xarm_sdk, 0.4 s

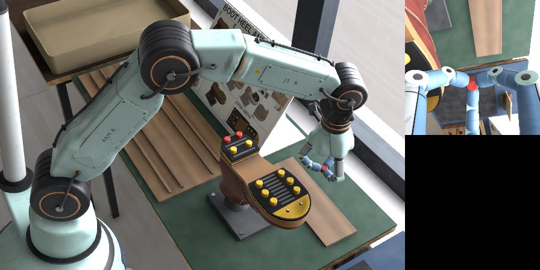R 500 -213 1038, 1 0 -100, 75 -66 1, 11, tips 0 -14 131, 11 6 131, -12 7 131. Base. Camera -129 -738 1947, 35 60 -72, 86 -50 1
arm.set_servo_cartesian([499.6, -213.1, 1037.6, 179.4, -0.5, 48.8])
arm.set_gripper_position(66)
arm.move_thumb(0.0, -13.7, 130.9)
arm.move_index(11.3, 6.2, 130.8)
arm.move_middle(-12.2, 6.8, 131.3)
base.move(0.0, 0.0, 0.0)

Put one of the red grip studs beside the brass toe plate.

arm.set_servo_cartesian([412.5, -251.2, 1047.1, 179.8, -0.2, 48.8])
arm.set_gripper_position(0)
arm.move_thumb(0.0, -9.9, 128.6)
arm.move_index(5.3, 2.2, 127.8)
arm.move_middle(-5.4, 3.1, 126.8)
base.move(-0.1, 0.0, 0.0)
